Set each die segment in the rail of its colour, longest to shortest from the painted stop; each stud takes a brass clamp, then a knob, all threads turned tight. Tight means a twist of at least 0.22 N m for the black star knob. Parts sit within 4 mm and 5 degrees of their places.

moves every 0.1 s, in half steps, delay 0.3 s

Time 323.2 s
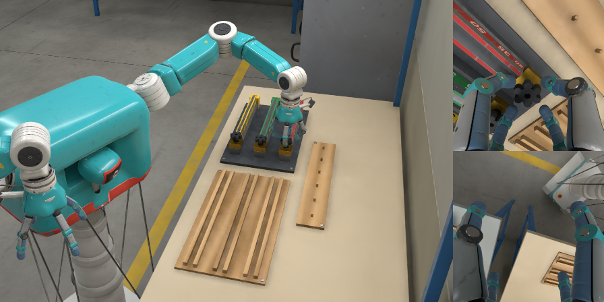C535 R409682442499600500565500576126t500427623i572500623m500572623r428500623e341650429 L546731604499600502600501494046t500530623i531500623m500470623r470500623e495664652

L498496501502392499500e499494498
L500496500502392499500
L500496500501392497500
L498500501502392499500
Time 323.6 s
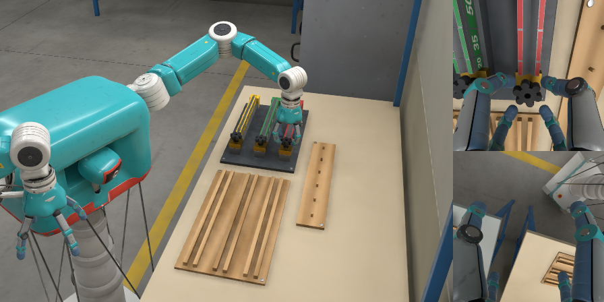C535 R409682442499600500565500576126t500427623i572500623m500572623r428500623e341650429 L546731605498600502572500569046t500530623i531500623m500470623r470500623e495664652

L498498501502392499500
L498498501502396499500
L498500501500422500500
L498502501500452500500
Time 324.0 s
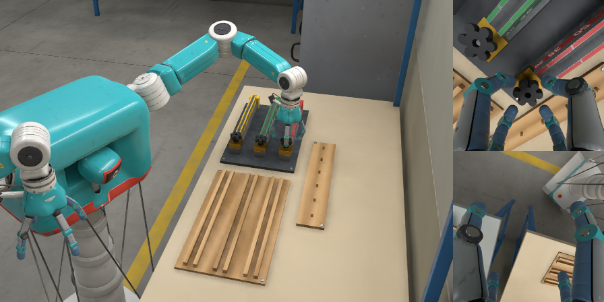C535 R409682442499600500565500576126t500427623i572500623m500572623r428500623e340650429 L546731604499600502498498600046t500530623i531500623m500470623r470500623e495664652

L500502500500476500500
hold
hold
hold
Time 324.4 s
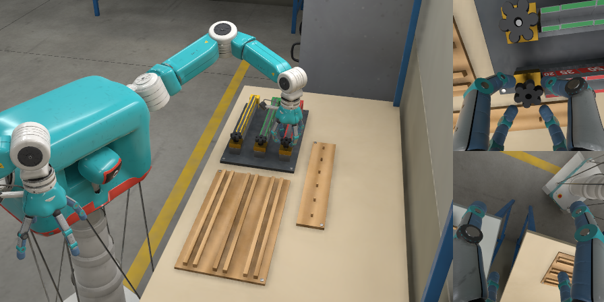C535 R409682442499600500565500576126t500427623i572500623m500572623r428500623e340650429 L546732604499600502457498590046t500530623i531500623m500470623r470500623e495664652

L498498501500504500500t500495500i494500500m500505500r506500500
L498498501500508500500
L498498501499510498500t500495500i494500500m500505500r506500500
L498498501499514498500t500495500i494500500m500505500r506500500
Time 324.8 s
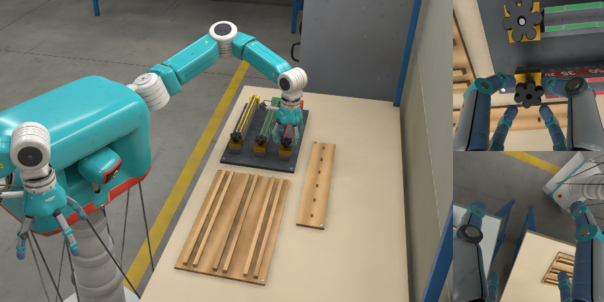C535 R409682442499600500565500576126t500427623i572500623m500572623r428500623e340650429 L546732604498600502458498591045t500529623i530500624m500471623r471500623e495664652

L499498503500536500500t500497500i499500500m500505500r501500500
L499498503500564500500t500500499m500505500r501500499
L500498500498586501500t500498499i495500498m500502499r504500498
L500498500499600503500t500487494i479500491m500517492r520500491
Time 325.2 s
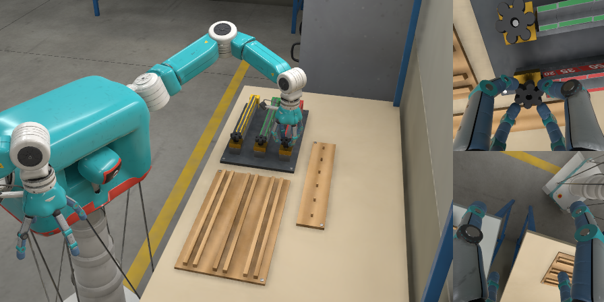C535 R409682442499600500565500576126t500427623i572500623m500572623r428500623e340650429 L546732605499600502473498596034t500524624i526500624m500476623r475500624e495664652

L498498501500608500500t500476488i466500480m500530481r533500481
L498498501498608501500t500471482i459500471m500537472r539500472
L499498503498608501500t500472483m500535475r538500473
L501498502498608501500t500476486i463500476m500532478r535500477
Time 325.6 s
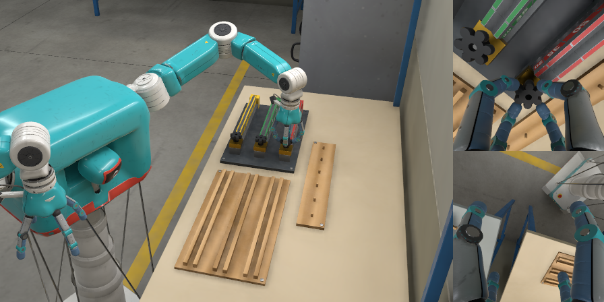C535 R409682442499600500565500576126t500427623i572500623m500572623r428500623e340650429 L546732604499600502544499590029t500522622i524500623m500480622r478500623e495665653

L500502500500608500500t500478487i464500475m500534476r536500476
L500502500500608500500t500477486i462500474m500535474r537500474
L501502502499610503500
L501502502499610503500i462500473
